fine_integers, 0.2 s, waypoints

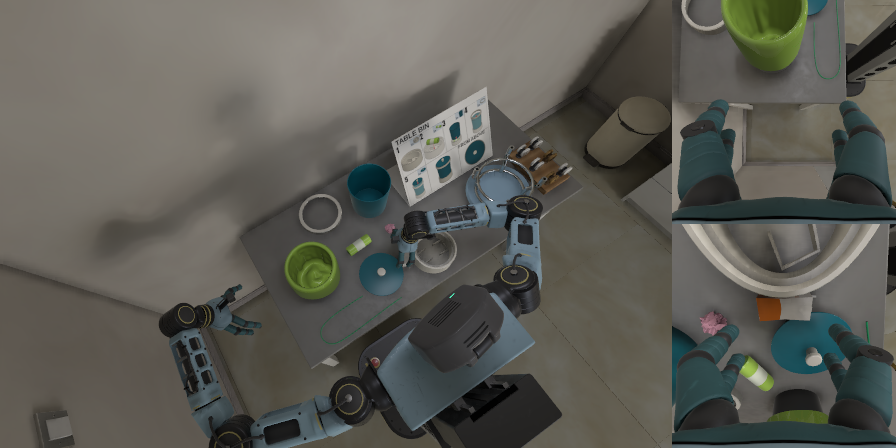R 385 -146 90, 6 13 -99, -90 43 0, 93, tips 19 -55 131, 19 55 131, -19 55 131, -19 -55 131. L 443 391 266, 0 -50 -87, -100 0 0, 112, tips 19 66 131, 19 -66 131, -19 -66 131, -19 66 131. Base. Camera 91 176 1313, 38 -14 -91, -52 -85 -9
38452,-14620,9017,-16196,25528,1177,9303,1858,-5471,13088,1857,5452,13099,-1857,5490,13108,-1857,-5496,13109,44300,39112,26586,19274,-19238,5144,11170,1857,6607,13106,1857,-6603,13107,-1857,-6601,13108,-1857,6608,13105,0,0,0

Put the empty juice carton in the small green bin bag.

38105,-14664,6783,-16323,25460,1183,8264,1858,-4871,13188,1857,4652,13199,-1857,4690,13208,-1857,-4696,13209,44291,39109,26595,19271,-19235,5144,11170,1857,6610,13104,1857,-6607,13104,-1857,-6608,13104,-1857,6613,13102,0,14,3
